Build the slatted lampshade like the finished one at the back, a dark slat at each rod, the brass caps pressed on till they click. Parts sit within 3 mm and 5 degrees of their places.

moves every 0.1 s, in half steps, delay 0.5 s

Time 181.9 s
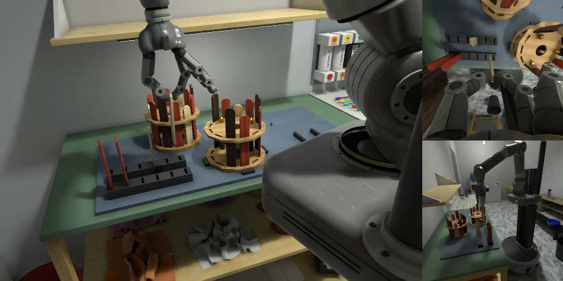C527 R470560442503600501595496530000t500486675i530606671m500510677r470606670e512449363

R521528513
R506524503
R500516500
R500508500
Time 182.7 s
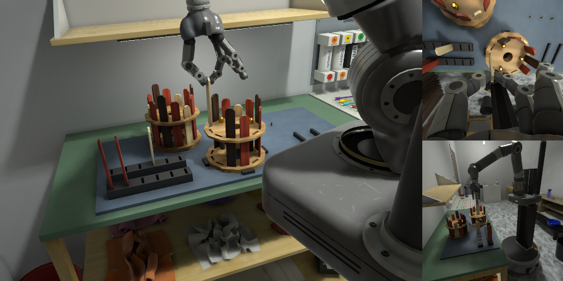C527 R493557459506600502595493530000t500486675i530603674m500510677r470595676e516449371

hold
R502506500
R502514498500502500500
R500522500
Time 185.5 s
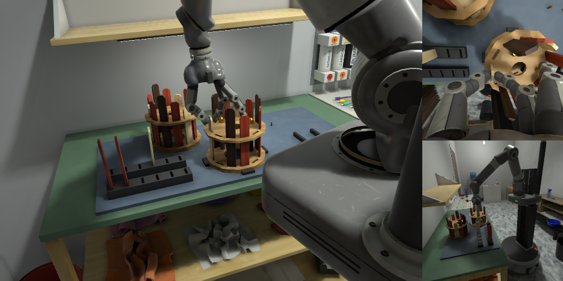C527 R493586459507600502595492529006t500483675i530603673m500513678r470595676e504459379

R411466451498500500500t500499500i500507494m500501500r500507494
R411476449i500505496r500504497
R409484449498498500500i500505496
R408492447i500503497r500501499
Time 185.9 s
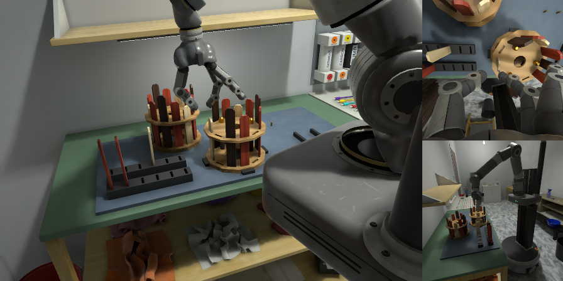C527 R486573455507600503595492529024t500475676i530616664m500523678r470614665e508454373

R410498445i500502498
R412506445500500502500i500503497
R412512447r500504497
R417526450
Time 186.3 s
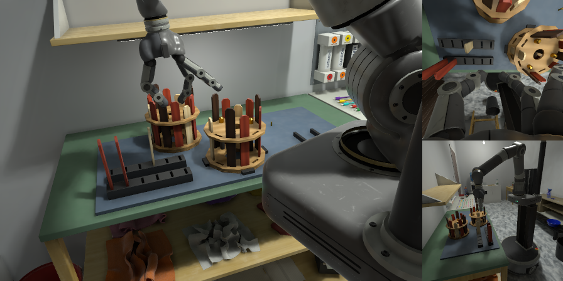C527 R466565444508600502595492529026t500474676i530622660m500524678r470624657e505454365

R430538460500498502500r500503497e460534481
R457542475e469528486
R483538490502500502500
R498526498
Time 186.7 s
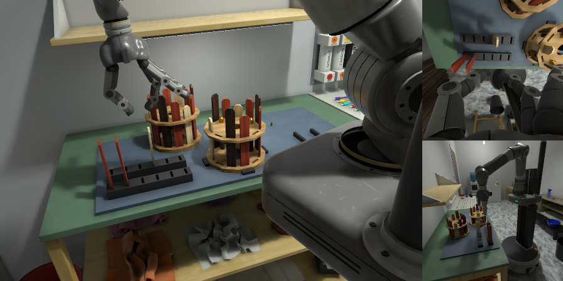C527 R446566432507600502595492530026t500474676i530622659m500524678r470621660e499458360

R500514500
R500506500
hold
R502500500
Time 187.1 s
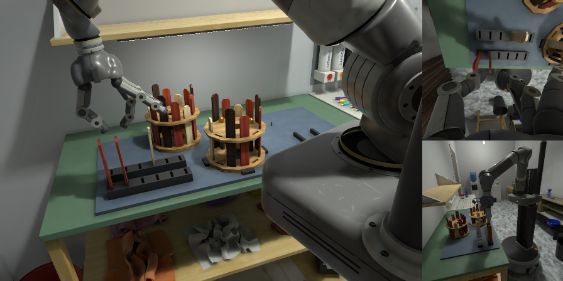C527 R433574424507600502595493530026t500474676i530622659m500524678r470625657e491465356

hold
hold
R500506500t500504500i500502498m500496500
R500512500m500495500
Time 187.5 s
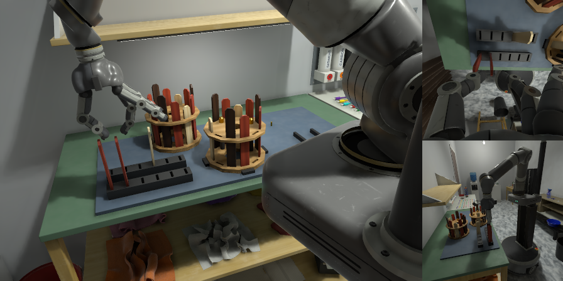C527 R433577424506600503595493530026t500474676i530622659m500524678r470625657e489467356

R500516500t500504500m500495500
R500520500t500504500i500503497m500495500
R500520500t500504500m500495500
R500516500t500504500m500495500
R500508500t500504500m500495500
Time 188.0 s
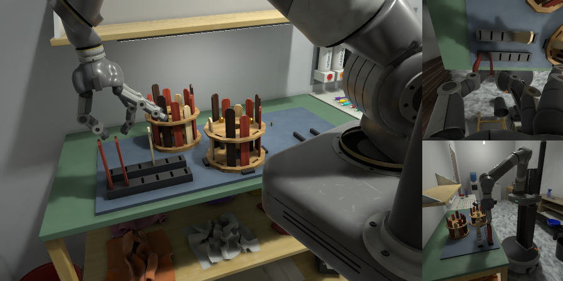C527 R433577424506600503595493530025t500475676i530622659m500523678r470625657e489467356

R502504500t500504500m500495500
Rt500504500m500495500
R500498500t500504500m500495500
R500486500t500499500m500499499
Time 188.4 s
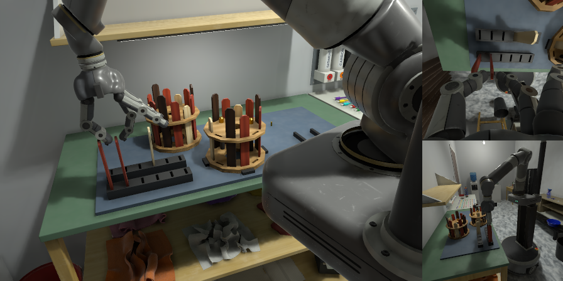C527 R433581424506600503595493530014t500480676i530621660m500517678r470625657e488469356

R500472500t500504498i500503498m500492496r500498502
R502452502t500509496i500499501m500485493r500493506
R508438503498498500500t500513494i500494505m500480490r500493506
R527430509498490500500i500492506m500482491r500492506
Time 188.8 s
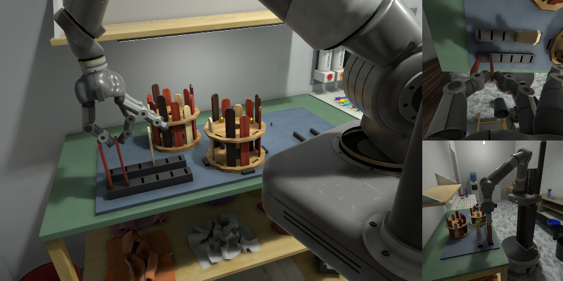C527 R433583424506600503595493530004t500484676i530621660m500512678r470625657e487469356

R550430520498484500500t500512495i500491507r500492506
R569436526496480500500i500493505r500492506
R579444530496480500500i500492505r500492505
R583450530498480498500r500492505
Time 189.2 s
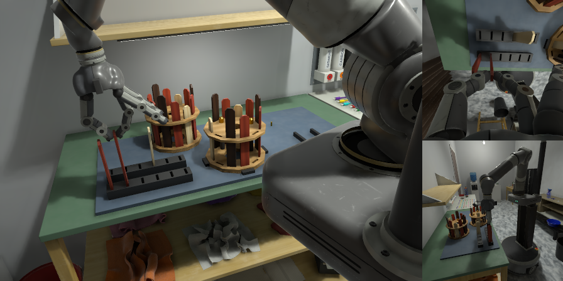C527 R433577424506600503595493530001t500485675i530622660m500509677r470623659e490466356

R587454528498480498500i500494504r500492505
R589460531498480498500i500494504r500492505
R591464533500480498500r500492505
R591468535500480498500i500498501r500494503
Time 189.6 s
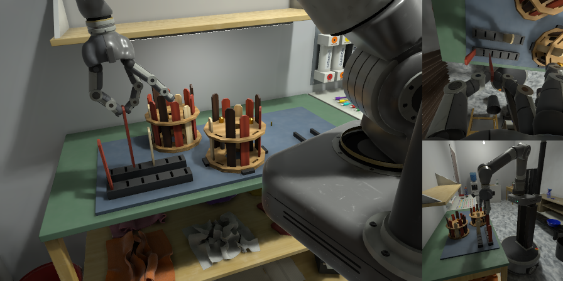C527 R443562427506600502591494541000t500485675i530612667m500509677r470613666e500457357

R591472535500482500500
R590480537502482500500
R592488539502482498500i500499500r500498501
R586502538502486498500
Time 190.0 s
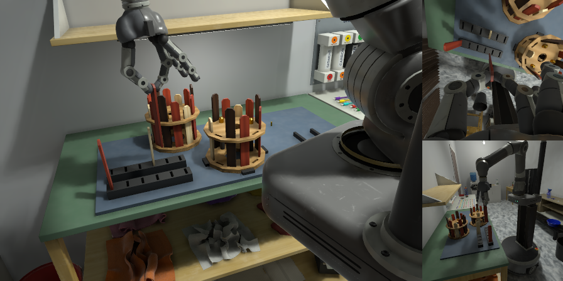C527 R462551434506600502584494555000t500485675i530605672m500509677r470603672e514447360

R572516537502488498500
R546526524502492498500i500497501r500498500
R521532511
R506524503502500500500i500496502
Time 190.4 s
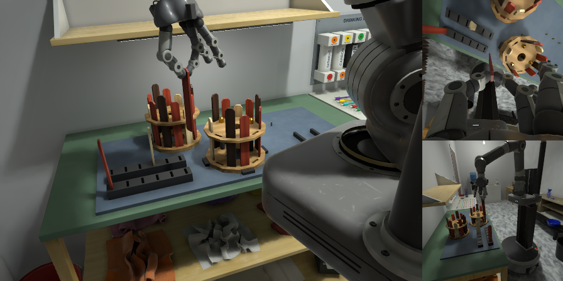C527 R482545442505600504574494567000t500485675i530602673m500509677r470597675e528441361

R500514500i500496502
R502506500
R500504502
hold
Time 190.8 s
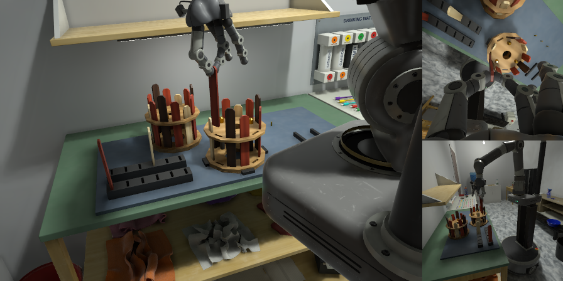C527 R498548450505600505568493573000t500485675i530600674m500509677r470595676e533440364

R500502500
hold
hold
hold
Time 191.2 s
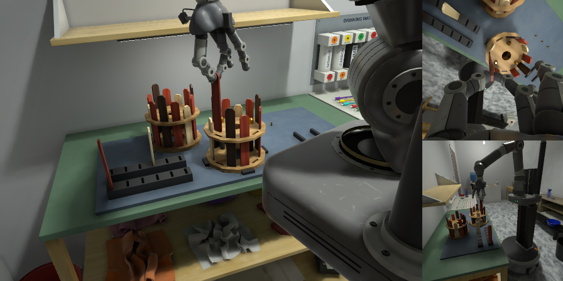C527 R499552450504600506568493573000t500485675i530596676m500509677r470594676e532440365

R502506498
R502514496
R502520498
R500526500
R500540502e471512507
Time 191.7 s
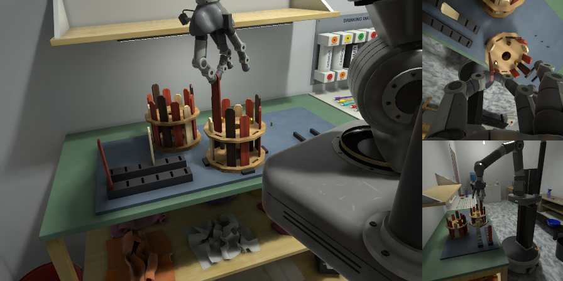C527 R499552450505600506568492573000t500485675i530595676m500509677r470594676e532441365

R498556502
R498568500500500498500
R500574500
R500566500500500500500
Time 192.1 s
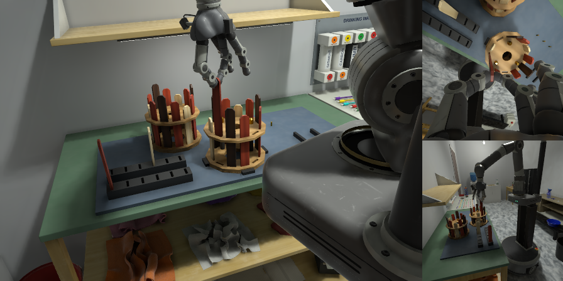C527 R499556450505600506568492573000t500485675i530595676m500509677r470594676e531441365

R500552500
R500536500
R500524500
R500516498
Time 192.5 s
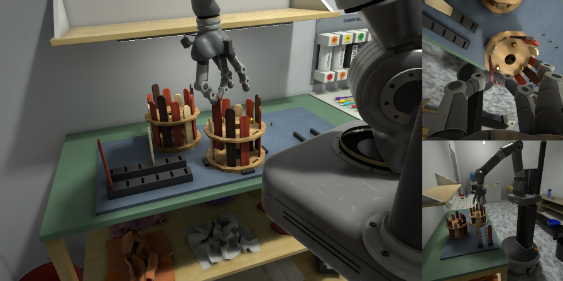C527 R499569450506600506568492573000t500485675i530595676m500509677r470594676e523445368

R500510500
hold
hold
R502500500
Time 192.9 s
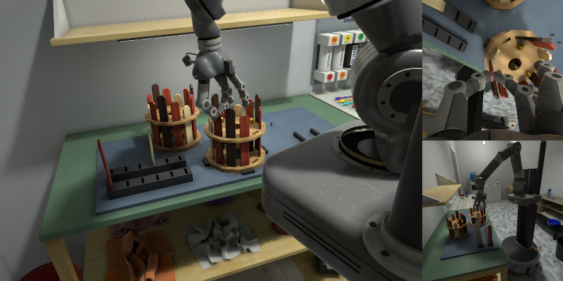C527 R499580450506600505568492573000t500485675i530595676m500509677r470594676e517449372

hold
R500500500
hold
Rt500506498m500491497
R500498500t500501500m500499500
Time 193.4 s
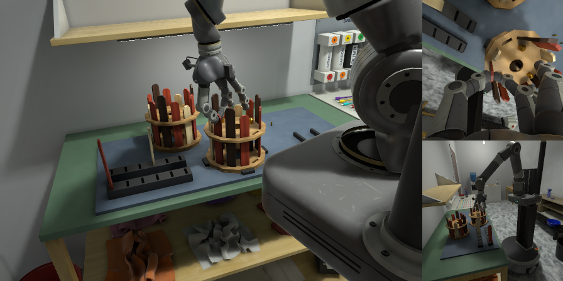C527 R499582450506600506568492573000t500485675i530595676m500509677r470594676e515450373

Rt500498500m500501500
R500498500t500497500m500502500
R500490500t500496499m500503499
R500478500t500492500i500508496m500510500r500509496
R496464498t500491500i500517491m500512500r500516491
R487448494500502500500t500494501i500517490r500517491
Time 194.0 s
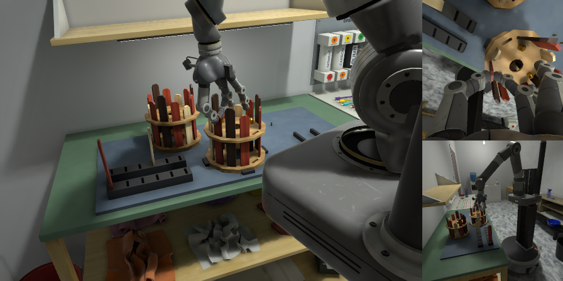C527 R499582450506600506568492573001t500485675i530595676m500510678r470594676e516450373

R465444488498506500500i500516489r500516490
R436452478498512500500i500512491r500513491
R413464470500516500500t500499500i500511491r500511491
R404476464500516500500i500508494r500508494
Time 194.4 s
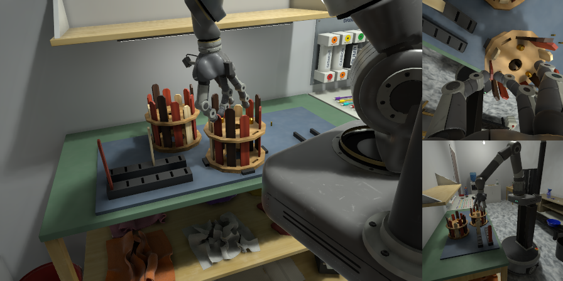C527 R499579450506600506568492573010t500481675i530596676m500514677r470596675e517449372

R404484462498516500500r500505496
R404490464498518500500
R402494464500518502500
R400496460500518502500
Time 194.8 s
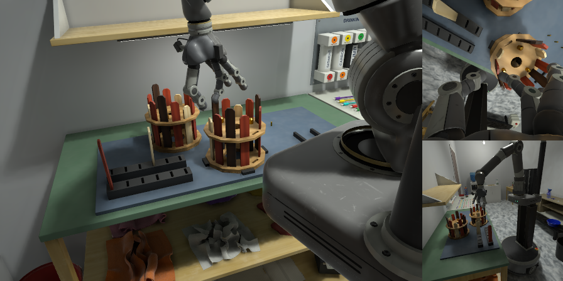C527 R491568447505600505571493570025t500475676i530617664m500523678r470616664e519446367

R402500460500518502500
R404504462500518502500e448538480
R404508462500520502500e446542480
R404514460500520500500
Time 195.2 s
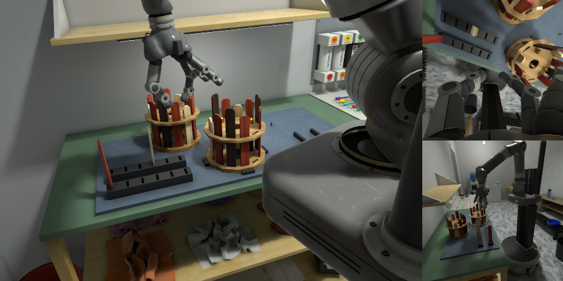C527 R469564439506600504580492559026t500474676i530624657m500524678r470625657e512449362

R410524463500518500500
R417536468502516502500
R440542477502512502500
R471540489500508502500
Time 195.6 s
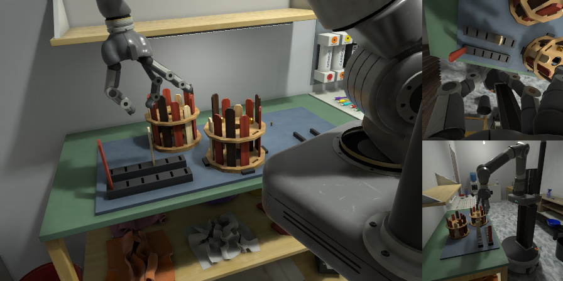C527 R447564430506600503588493547026t500474676i530624657m500524678r470625657e501457358

R492532499
R500520502
R500510500
hold
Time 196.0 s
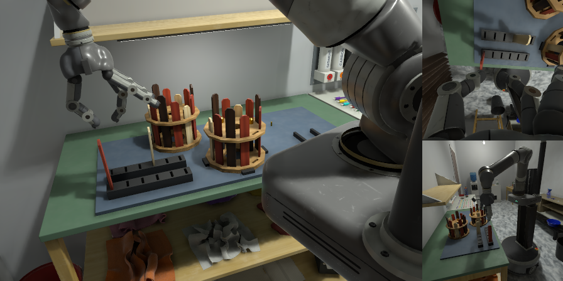C527 R427569422507600503594492533026t500474676i530624657m500524678r470625657e489468355

R502502500
hold
hold
hold
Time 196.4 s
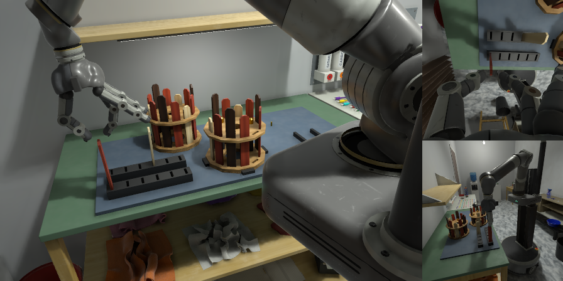C527 R423576421507600502595493530026t500474676i530624657m500524678r470625657e485472355

R500504502t500504500m500496500
R502510500
R502518500t500504500m500496500
R500520500t500504500m500496500
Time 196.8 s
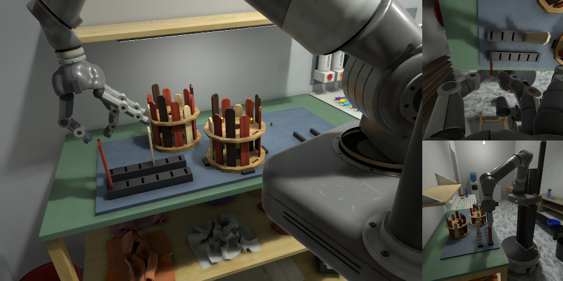C527 R423577420506600502595493530026t500474676i530624657m500524678r470625657e485472355

R500518500t500504500m500496500
R500514500t500504500m500496500
R500508500t500504500m500496500
R500504500t500504500m500496500
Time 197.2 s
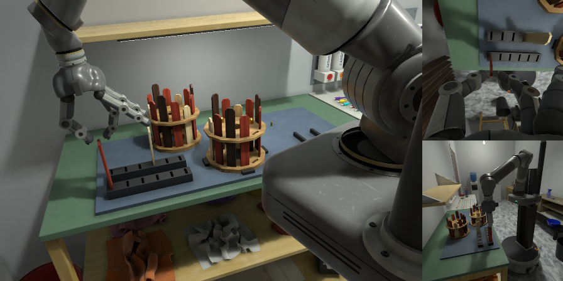C527 R423579420506600502595493530020t500477676i530624657m500521678r470625657e484473355

R500502500t500504500m500496500
R500498500t500504500m500496500
R500486500t500504500m500496500
R502468500t500499500m500499500
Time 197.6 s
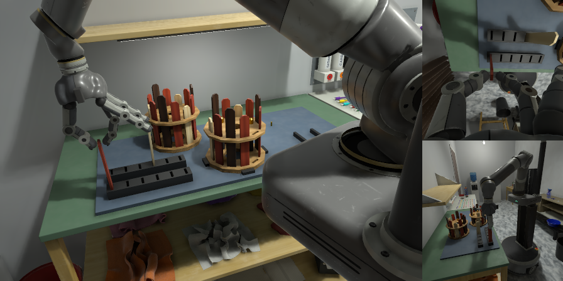C527 R423582420506600502595493530012t500481676i530624657m500516678r470625657e483474355

R504446502t500504498i500498501m500493497r500498502
R511430505500502500500t500509496i500494505m500485493r500494505
R534424518498506500500t500513494i500493506m500481490r500493506
R559426531498510500500i500492506r500492506
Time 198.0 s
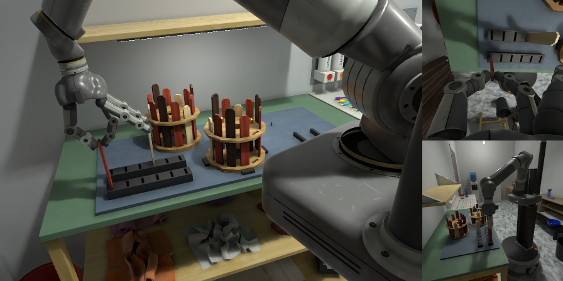C527 R423582420507600502595493530004t500485676i530624657m500512678r470625657e483474355

R575434543498514498500t500512495i500492506m500482492r500492506
R581444550498514498500i500492506r500492506
R580452552498516498500i500492505r500492505
R584456556498518498500i500492505r500492505
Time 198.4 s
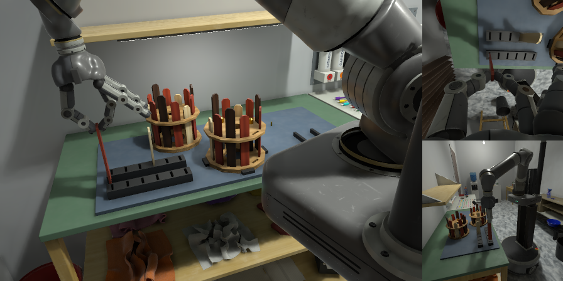C527 R425570421506600502595493529001t500486675i530621660m500510677r470621660e487470355

R586460558498518498500i500492505r500492505
R583462560498516500500i500492505r500492505
R583464560500518500500i500492504r500493504
R585466562500520498500
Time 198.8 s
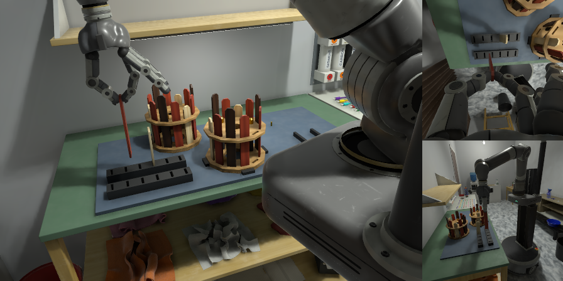C527 R441556431506600501598494519000t500487675i530612667m500510677r470612667e496460357

R583470562500518498500
R583474566502518498500i500497501r500498501
R585482564502520498500e507502529
R583494560502520498500
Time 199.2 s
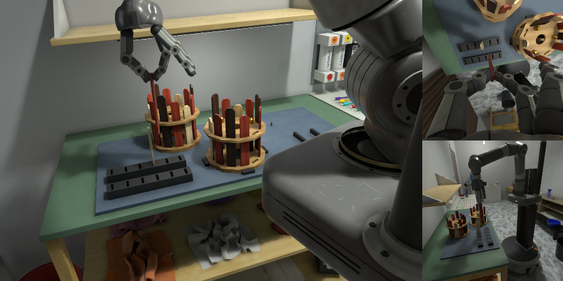C527 R460547444506600499600494505000t500487675i530602673m500510677r470602673e504454362

R567520548502518498500
R550542534502514498500
R528550519
R509546507
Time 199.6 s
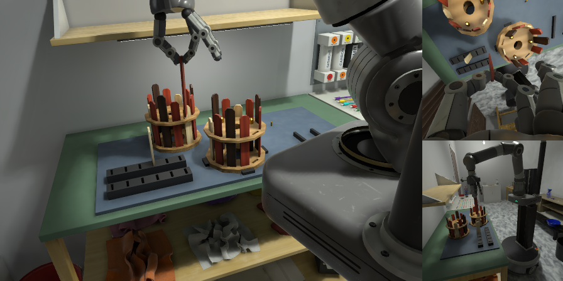C527 R479540459507600499599493490000t500487675i530596676m500510677r470599675e509452369

R500530500
R500516498
R500508498
R500504500
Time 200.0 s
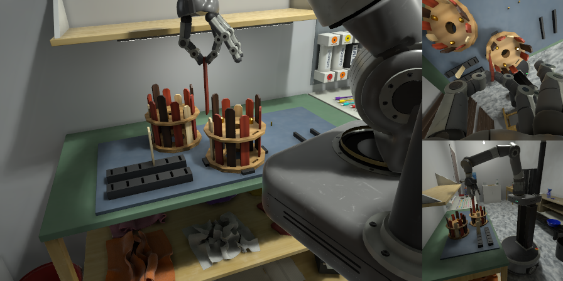C527 R493546469507600499597492478000t500487675i530595676m500510677r470598675e509454375

hold
R500502500
hold
hold
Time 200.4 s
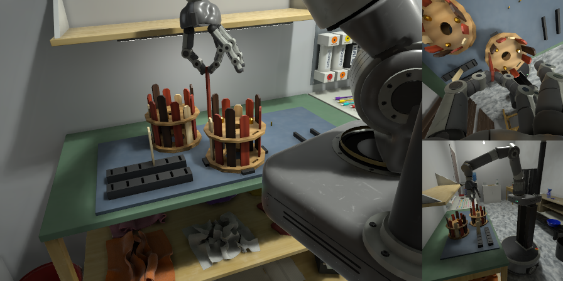C527 R493552469508600499597492478000t500487675i530595676m500510677r470598675e507456376

hold
R500504498
R502512496500502500500
R502520498
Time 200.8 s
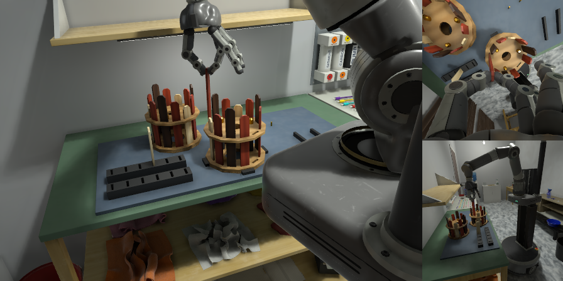C527 R493553469508600499597492478000t500487675i530595676m500510677r470598675e507456376

R500526500
R498540502
R498554502498500500500
R498568502
R498574502
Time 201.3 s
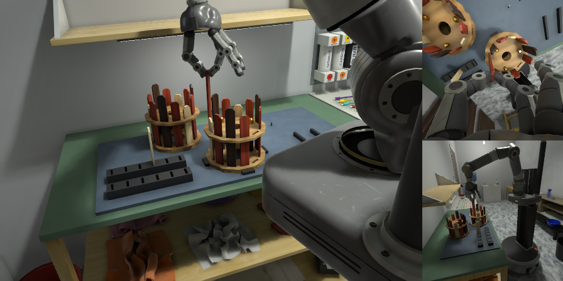C527 R493554468508600499597492478000t500487675i530595676m500510677r470598675e506456376

R500566500
R500552500500500500500
R500536500
R500526498
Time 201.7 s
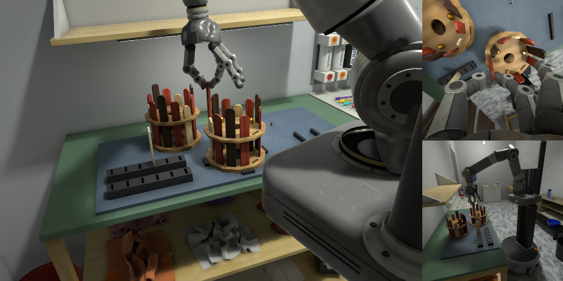C527 R493565469508600498597492478000t500487675i530595676m500510677r470598675e503460379

R502516498
R502510500
hold
hold
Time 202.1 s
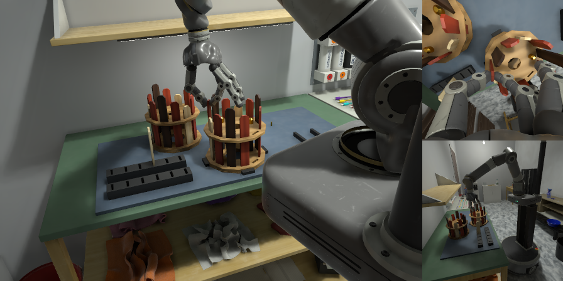C527 R493579469508600497597491478000t500487675i530595676m500510677r470598675e499465383

R500500500
hold
Rt500509497m500486494r500499500
Rt500503499m500495498
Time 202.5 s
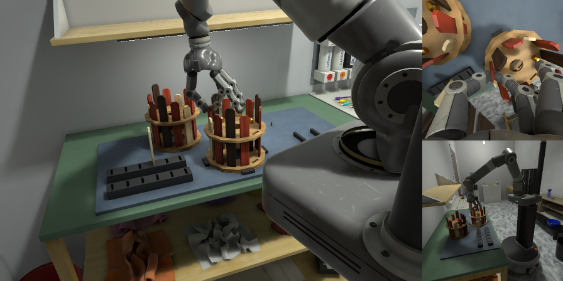C527 R493582469508600498597491478000t500487675i530595676m500510677r470598675e498467384

R500498500t500499500m500501500r500501500
R500498500t500498500m500502500r500501500
R500496500t500497500m500503500
R500484500t500496500m500504500
R498470500t500490500i500514493m500510500r500513492
R491454495500494500500i500520489r500519488
R477446487500488500500i500522486m500507500r500520487
R448456476500480502500i500515489r500514490
R421470467500472504500i500510492r500509493
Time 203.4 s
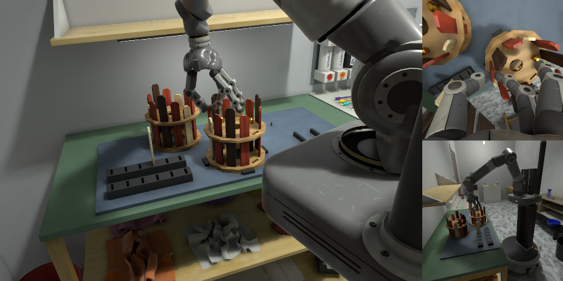C527 R493581469508600498597491478006t500484675i530595676m500513678r470598675e498467383

R404486460500470504500i500506495
R402500458500470502500i500504497r500503497
R402514458500472502500
R404524458500472504500i500501499
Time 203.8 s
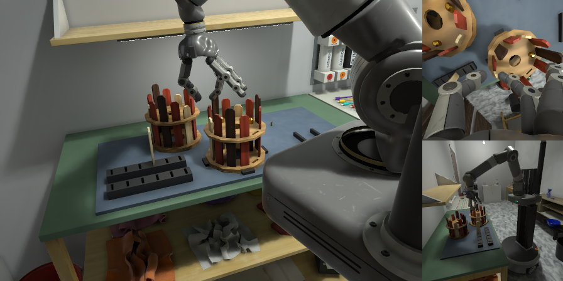C527 R489571467508600499598492484024t500475675i530616664m500523678r470617663e500462380

R412536463501472506500
R427544469502474504500
R454546480500482504500
R479542491500490504500
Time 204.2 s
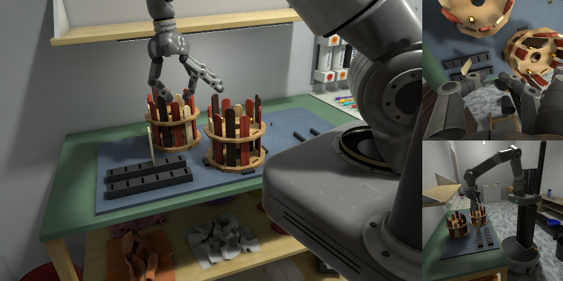C527 R468569458506600500600494507025t500474675i530624657m500523678r470623658e499461374

R496528500500496502500
R502516500
hold
R502502500
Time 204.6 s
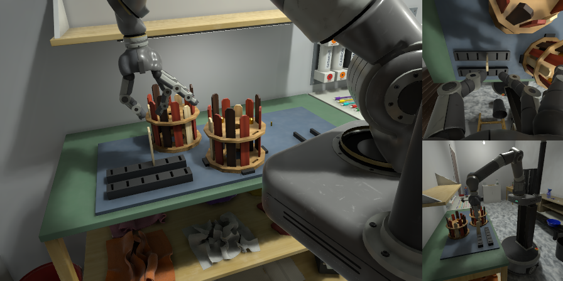C527 R450577450504600501596496527025t500474675i530624657m500523678r470624657e493466372

hold
R500500500
hold
hold
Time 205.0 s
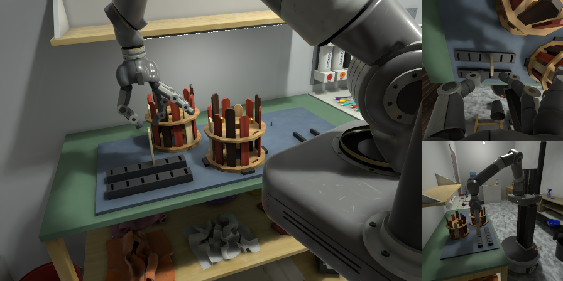C527 R448583450503600501595497530025t500474675i530624657m500523678r470624657e491469373

R500506500t500503500m500497500
R500512500t500504500m500496500
R500518500m500496500
R500520500t500504500m500496500
R500518500t500504500m500496500
R500514500t500504500m500496500
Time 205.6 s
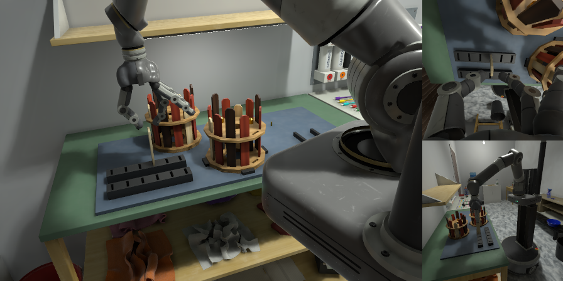C527 R448583450502600501595497530025t500474675i530624657m500523678r470624657e491469373

R500510500t500504500m500496500
Rt500504500m500496500
Rt500504500m500496500
R500498500t500504500m500496500
